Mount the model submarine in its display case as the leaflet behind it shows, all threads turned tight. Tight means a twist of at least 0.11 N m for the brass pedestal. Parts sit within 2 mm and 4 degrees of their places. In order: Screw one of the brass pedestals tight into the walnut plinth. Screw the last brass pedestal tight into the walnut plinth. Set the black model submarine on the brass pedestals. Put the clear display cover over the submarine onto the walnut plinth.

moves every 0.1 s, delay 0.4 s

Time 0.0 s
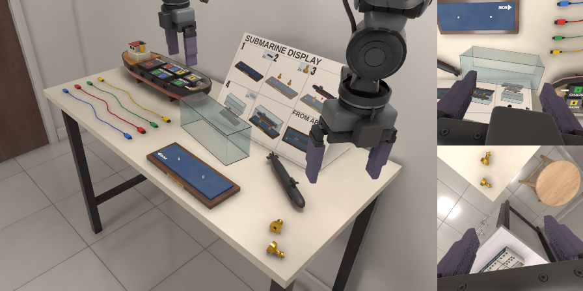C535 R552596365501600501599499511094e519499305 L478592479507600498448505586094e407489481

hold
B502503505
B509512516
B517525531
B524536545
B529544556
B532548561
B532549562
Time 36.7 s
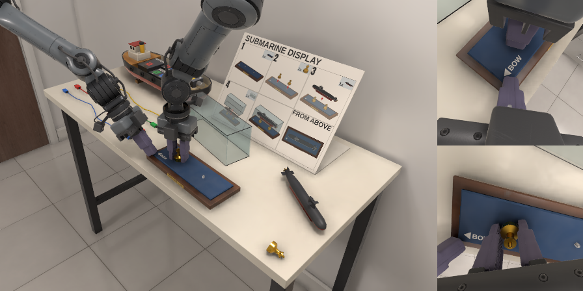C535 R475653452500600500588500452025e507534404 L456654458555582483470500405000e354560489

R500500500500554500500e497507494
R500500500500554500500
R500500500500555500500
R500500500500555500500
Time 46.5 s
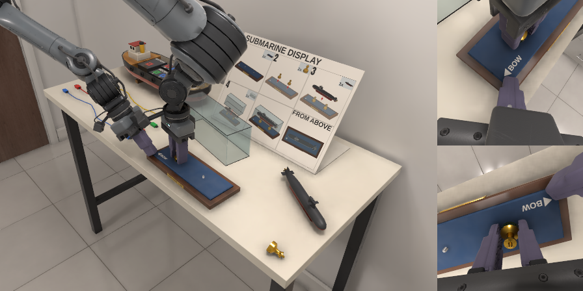C535 R475654452500600500445500583026e497550387 L456654458555582483470500405000e354560489

hold
hold
hold
hold
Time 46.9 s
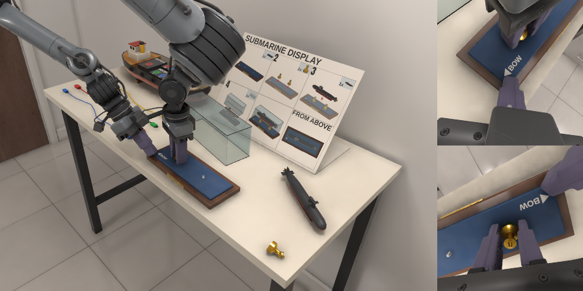C535 R475654452500600500452500588025e496551387 L456654458555582483470500405000e354560489

hold
hold
R500500501500501500512
hold
R500500500500501500500
R500500500500502500500
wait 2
R501496499500499500500
R501490499500498500487
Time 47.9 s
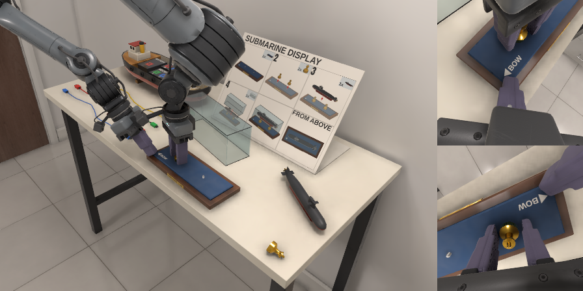C535 R475654452500600500453500588037e496551387 L456654458555582483470500405000e354560489

R502480499500497500500
R503471497500495500500
R506464493500489500500
R510461488499483500500
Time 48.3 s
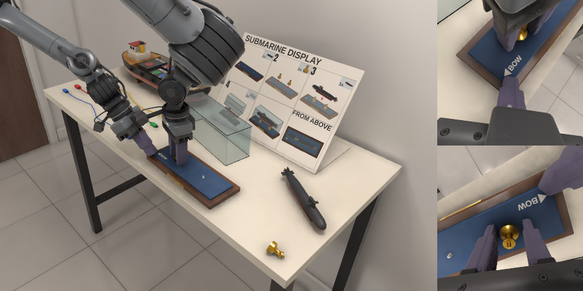C535 R475653452500600500453500588037e496551387 L456654458555582483470500405000e354560489

R517464480499479500500
R522470472499476500500
R526479464499475500500
R530487462500474500500
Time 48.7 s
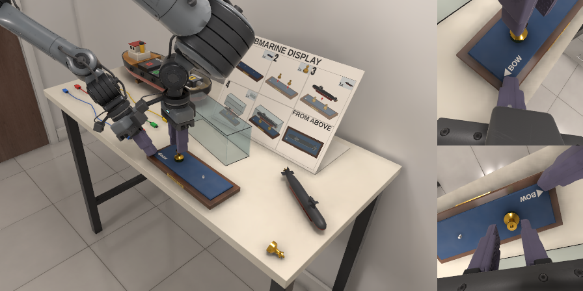C535 R476641450500600501445499583025e500545385 L456654458555582483470500405000e354560489

R532494460500474501500
R532499459500475501500
R531503460500475500500
R531506460500474500500
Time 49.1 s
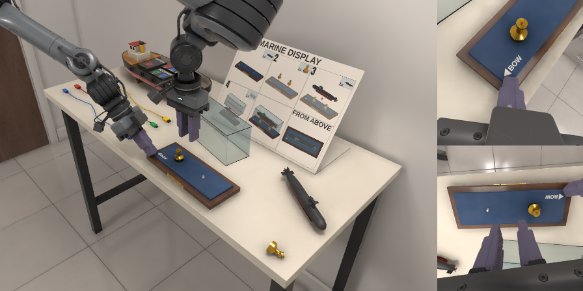C535 R485628439500600500420501559024e508531375 L456654458555582483470500405000e354560489

R532509459500474500500
R532511460500474500500
R531513460500474500500
R531514461500475500500
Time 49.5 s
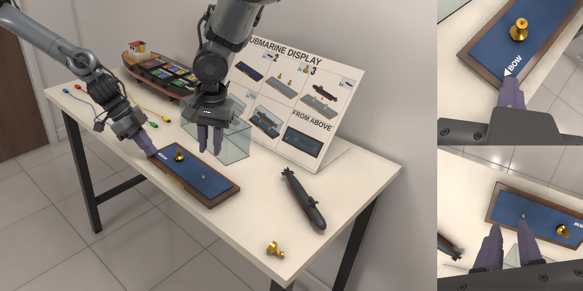C535 R499627422500600500403500524024e511512363 L456654458555582483470500405000e354560489

R531516461500475500500
R529518462501474500500
R529520462500474499500
R528522464500475499500
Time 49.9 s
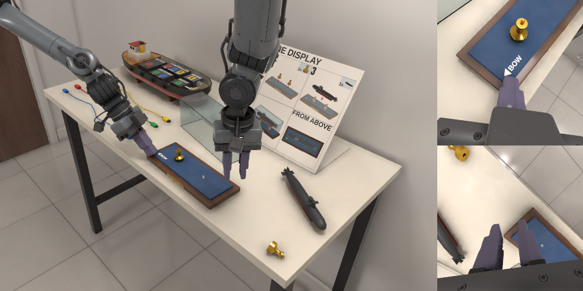C535 R513632404500600500401499485024e511502359 L456654458555582483470500405000e354560489

R525523467500476500500
R522521472500479500500
R515517480500485500500
R509511488500491499500
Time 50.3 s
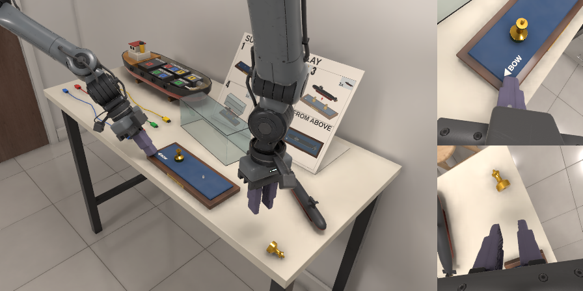C535 R526639387500600500414500449024e510502358 L456654458555582483470500405000e354560489

R505505495500495499500
hold
hold
hold
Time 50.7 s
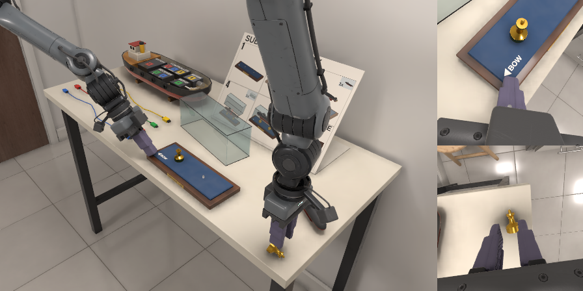C535 R535649375499600500434500425024e509510358 L456654458555582483470500405000e354560489

hold
hold
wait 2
R501505499
R501511499
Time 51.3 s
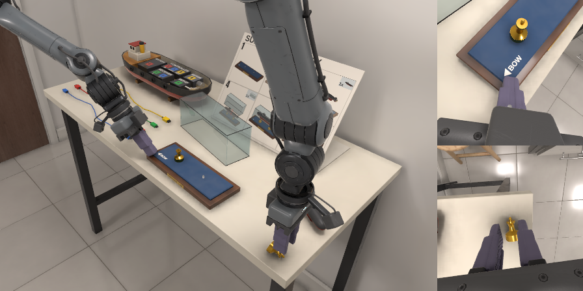C535 R536650374500600500437500422024e509511358 L456654458555582483470500405000e354560489

R500517499
R500519499
R500516499
R500509499
R500504499
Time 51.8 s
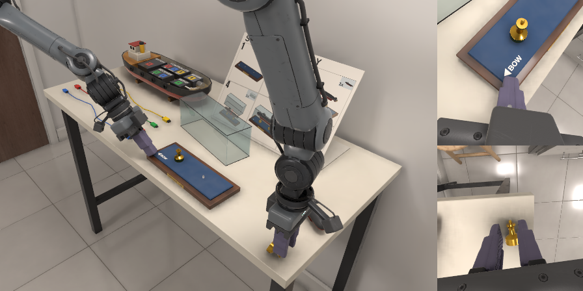C535 R536653374500600500437500422024e508514358 L456654458555582483470500405000e354560489

hold
R501500500
R501499500500500500497
R501500500500500500496
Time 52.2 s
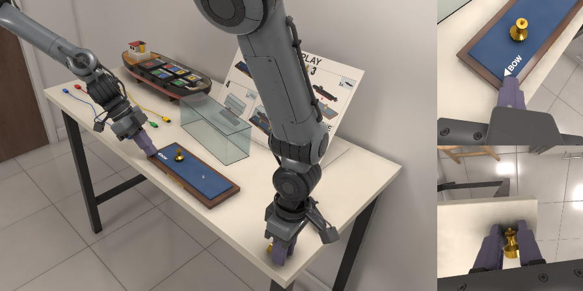C535 R536659374500600500437500422024e506521359 L456654458555582483470500405000e354560489

R501500499
hold
hold
R500500499500500500497
hold
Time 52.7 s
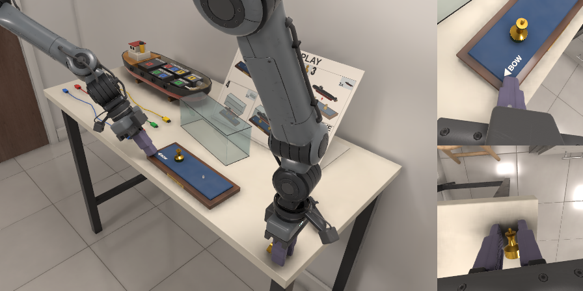C535 R536659374500600500437500422024e506521359 L456654458555582483470500405000e354560489

R500500500500500500497
hold
hold
hold
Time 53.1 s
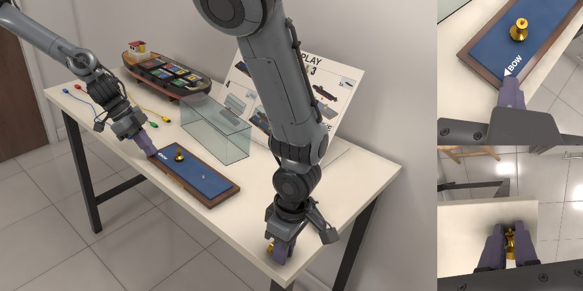C535 R536659374500600500437500422017e506521359 L456654458555582483470500405000e354560489

hold
R501497499
R501494499
R501491499
R500490499
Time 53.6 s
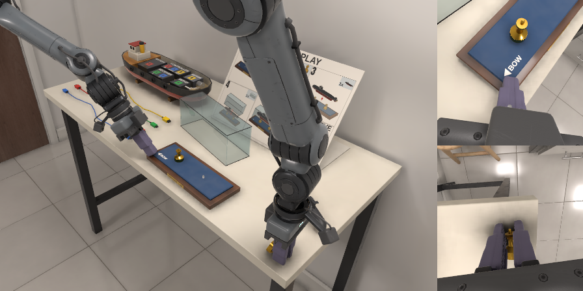C535 R536659374500600500437500422015e506521359 L456654458555582483470500405000e354560489

R500489499
R501488500
R501489500
R501492499
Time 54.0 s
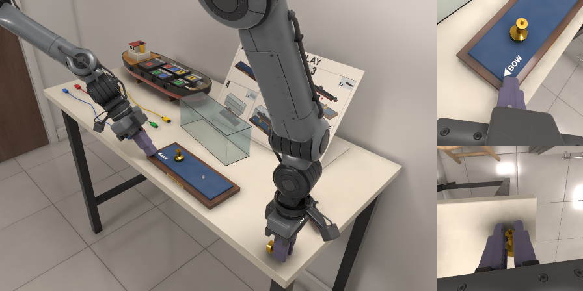C535 R536657374500600500437500422015e507519359 L456654458555582483470500405000e354560489

hold
R500499500
R499502501
R499504501500500500525
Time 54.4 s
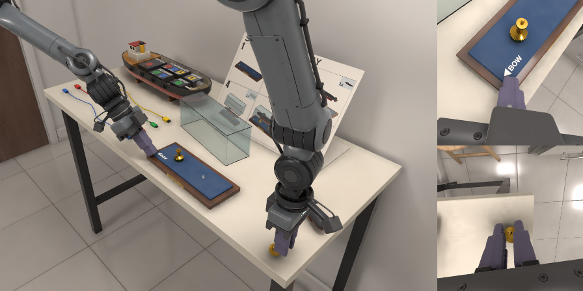C535 R536652374500600500437500422015e508514358 L456654458555582483470500405000e354560489

hold
hold
R501501500
hold
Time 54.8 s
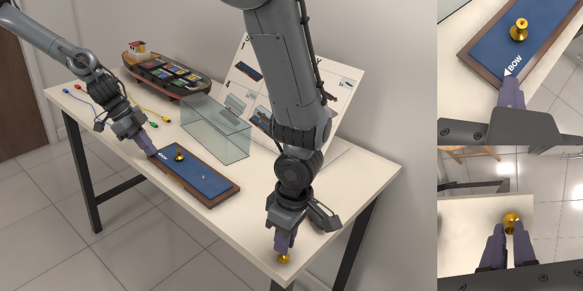C535 R536652374500600500437500422015e508513358 L456654458555582483470500405000e354560489

hold
hold
hold
R501503497
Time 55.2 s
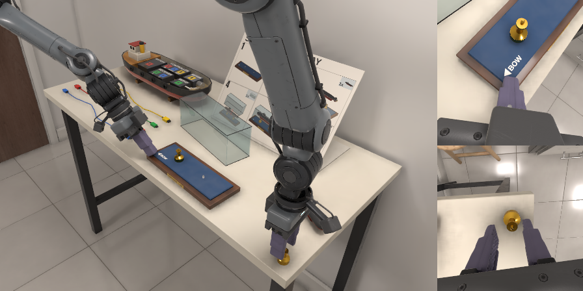C535 R536653374500600500437500422040e508514358 L456654458555582483470500405000e354560489

R502506495
R501511495
R502513495
R501510497
R501506499
hold
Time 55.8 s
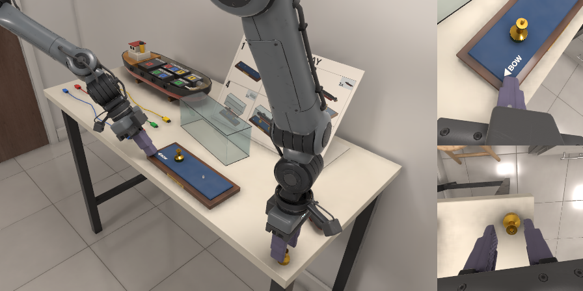C535 R536654373500600500437500422040e508516358 L456654458555582483470500405000e354560489

hold
hold
R500500499500500500460
hold
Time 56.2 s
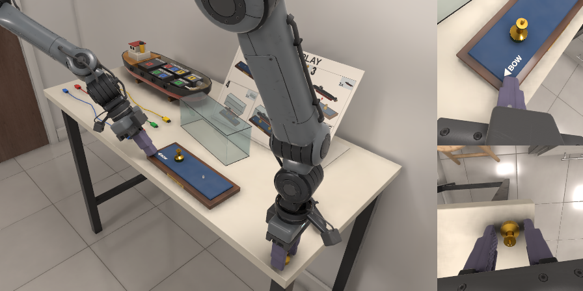C535 R537659372500600500437500422040e506520359 L456654458555582483470500405000e354560489

hold
hold
hold
hold
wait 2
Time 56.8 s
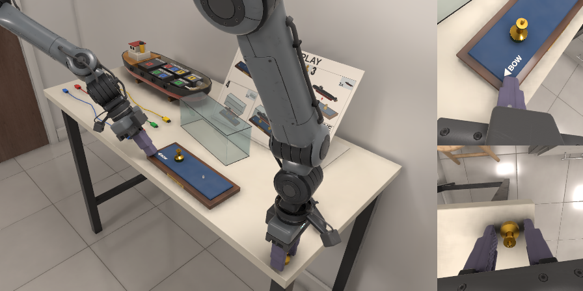C535 R537659372500600500437500422038e506521359 L456654458555582483470500405000e354560489

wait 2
R500496501500497500500
R499490502500493500500
R495484507500484500500
R490481513500474500500
R485482521500464500500
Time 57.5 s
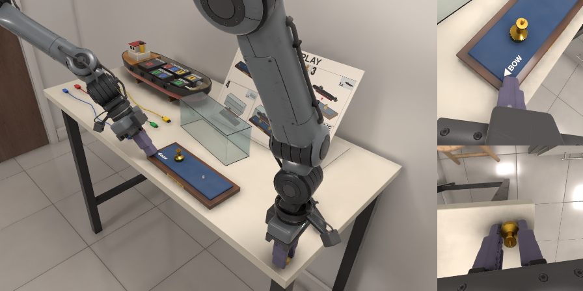C535 R537659372500600500437500422025e506521359 L456654458555582483470500405000e354560489

R481485526500457500500
R479488530500455500500
R478491531500454500500
R478493532500454500500
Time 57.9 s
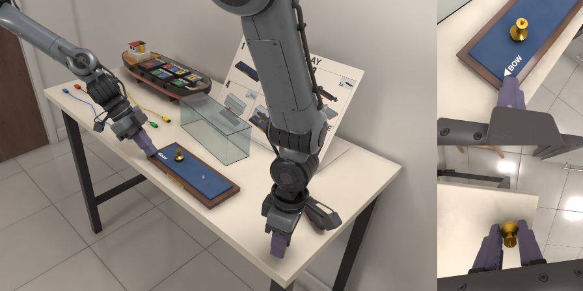C535 R534653376500600500457500409025e508514359 L456654458555582483470500405000e354560489

R477495532500454500500
R477496531500454500500
R478497531500454500500
R478498531500454500500
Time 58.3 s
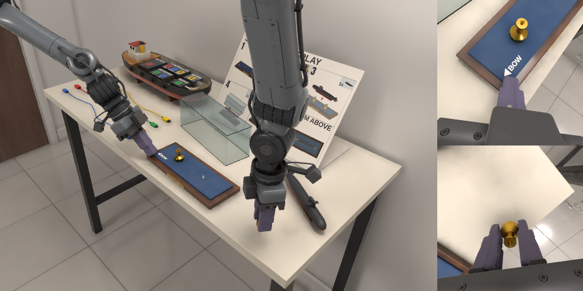C535 R525647388500600500523500403025e510510359 L456654458555582483470500405000e354560489

R477498531500454500500
R477499532500454500500e501515514
R478501532500454500500
R478502532500454500500
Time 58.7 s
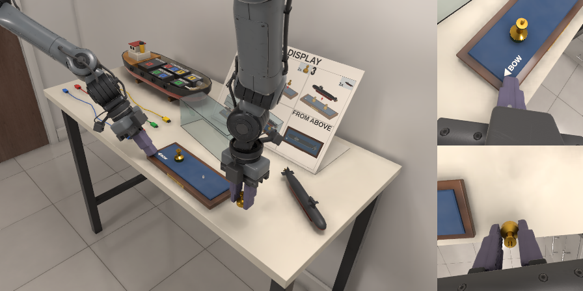C535 R515646402500600500581500441025e510513361 L456654458555582483470500405000e354560489

R477504530499454500500
R479506529499457500500
R482507525500462500500
R487506517500472500500
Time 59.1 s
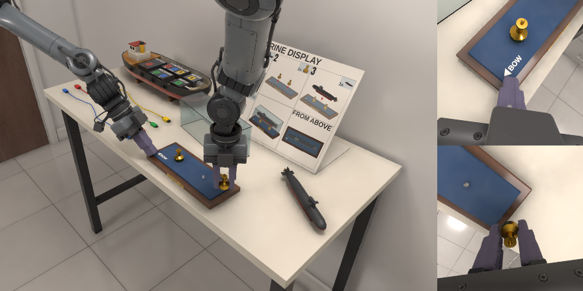C535 R505645417500600501600500507025e510519367 L456654458555582483470500405000e354560489

R492504510500482500500
R497501505500491500500
hold
R501500499
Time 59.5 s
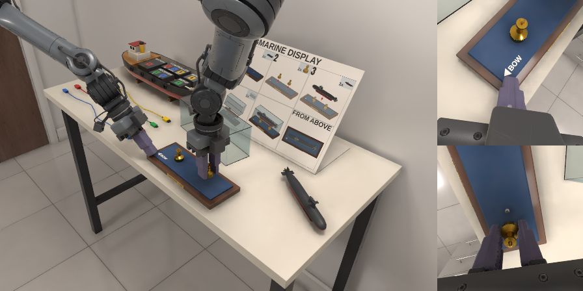C535 R495648430500600500575500566025e509528375 L456654458555582483470500405000e354560489

hold
hold
hold
R500502499
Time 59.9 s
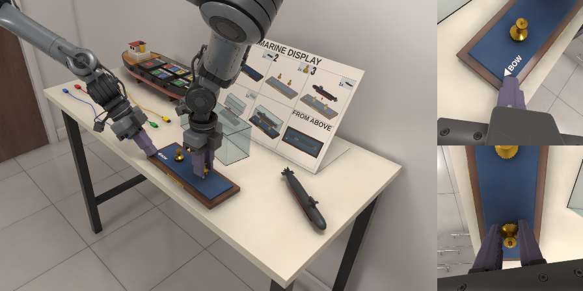C535 R493649433500600500563500578025e508530377 L456654458555582483470500405000e354560489

R500505499
R500506499
R500506500
R500505500
R500503499
